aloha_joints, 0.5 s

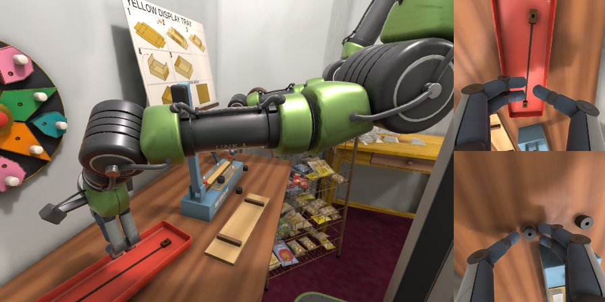R joints -7 14 64 -11 -42 -161, 591 -167 26, -5 1 -100, -99 10 6, 30, tips 0 -24 145, 12 23 147, -12 23 147. L joints 25 15 70 36 -57 121, 589 389 78, 7 -2 -100, 93 -35 7, 9, tips 0 14 129, 12 -13 131, -12 -13 131. Torso joints 826. Base. Camera 296 620 382, 31 -88 -35, -94 -34 2
[0.435, 0.257, 1.225, 0.636, -0.990, 2.120, 0.07, 0.000, 0.014, 0.129, 0.012, -0.013, 0.131, -0.012, -0.013, 0.131, -0.128, 0.246, 1.109, -0.200, -0.732, -2.806, 0.24, 0.000, -0.024, 0.145, 0.012, 0.023, 0.147, -0.012, 0.023, 0.147, 0.826, 0.000, 0.000, 0.000]

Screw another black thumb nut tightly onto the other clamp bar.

[0.435, 0.257, 1.225, 0.637, -0.990, 2.120, 0.07, 0.000, 0.014, 0.129, 0.012, -0.012, 0.130, -0.012, -0.012, 0.130, -0.127, 0.248, 1.097, -0.203, -0.721, -2.803, 0.15, 0.000, -0.015, 0.145, 0.012, 0.018, 0.147, -0.012, 0.018, 0.147, 0.826, 0.000, 0.000, 0.000]
